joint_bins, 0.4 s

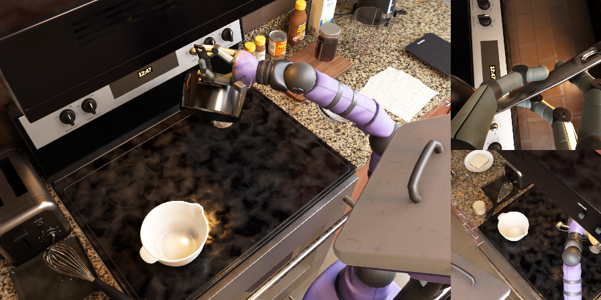R joints -129 -44 -59 74 -71 37 29, 635 160 1280, 82 57 -3, 10 -10 99, 10, tips 20 17 130, 18 43 147, -18 -9 134, -18 -41 147. Torso joints 257. Camera -52 638 1975, 48 -39 -78, -64 -77 -1

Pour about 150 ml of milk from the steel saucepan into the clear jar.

128 128 128 128 128 128 128 0 128 128 128 128 128 128 128 128 128 128 128 128 128
